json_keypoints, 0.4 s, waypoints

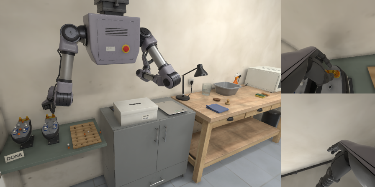R 236 -423 664, 2 -73 68, 82 40 41, 96, tips 15 -12 123, 26 105 124, 5 106 125, -16 106 122, -40 102 103. L 371 396 214, 0 -1 -100, -85 -53 0, 7, tips 16 -30 124, 22 -62 125, 5 -44 65, -12 -41 57, -28 -39 52. Base. Camera -971 302 813, 83 -43 -34, -45 -89 3
{"right": {"points": [234.1, -335.4, 582.2, 188.9, -446.4, 640.5, 283.8, -399.6, 687.9], "thumb": [15.0, -12.1, 123.1], "index": [25.9, 105.4, 124.4], "middle": [5.0, 106.3, 125.3], "ring": [-16.1, 106.2, 121.7], "little": [-39.7, 102.0, 103.2]}, "left": {"points": [371.6, 396.3, 334.3, 359.8, 388.4, 214.4, 383.2, 402.9, 214.3], "thumb": [15.7, -30.3, 123.7], "index": [21.8, -61.6, 125.1], "middle": [5.0, -43.9, 65.1], "ring": [-11.6, -41.3, 57.3], "little": [-27.5, -39.2, 51.9]}, "base": [0.0, 0.0, 0.000]}

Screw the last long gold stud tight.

{"right": {"points": [234.8, -334.3, 583.3, 188.9, -445.7, 640.4, 284.4, -400.1, 688.1]}, "left": {"points": [369.9, 418.0, 336.7, 366.9, 402.6, 216.7, 372.5, 433.5, 216.7], "thumb": [15.0, -27.9, 123.5], "index": [21.5, -64.9, 125.1], "middle": [5.0, -43.6, 73.7], "ring": [-11.5, -40.4, 65.3], "little": [-27.4, -37.7, 59.1]}, "base": [-0.1, -0.5, 0.000]}
